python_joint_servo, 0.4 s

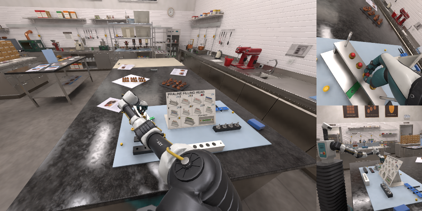R joints 52 28 40 -19 -84 74, 528 -607 116, 0 0 -100, -8 -100 0, 9, tips 15 31 125, 24 53 126, 6 56 126, -10 43 56, -22 42 51. Torso joints 445. Base. Head -58 34. Camera 39 -81 666, 43 -70 -57, -85 -53 0
arm.servo_j([0.909, 0.484, 0.695, -0.329, -1.470, 1.294])
arm.gripper.move(0.009)
arm.move_thumb(0.015, 0.031, 0.125)
arm.move_index(0.024, 0.053, 0.126)
arm.move_middle(0.006, 0.056, 0.126)
arm.move_ring(-0.010, 0.043, 0.056)
arm.move_little(-0.022, 0.042, 0.051)
torso.move(0.445)
base.move(0.000, 0.000, 0.000)
head.move(-1.016, 0.599)

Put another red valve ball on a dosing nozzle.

arm.servo_j([0.915, 0.494, 0.721, -0.324, -1.504, 1.281])
arm.gripper.move(0.015)
arm.move_thumb(0.015, 0.028, 0.125)
arm.move_index(0.024, 0.058, 0.125)
arm.move_middle(0.006, 0.061, 0.126)
arm.move_ring(-0.011, 0.042, 0.056)
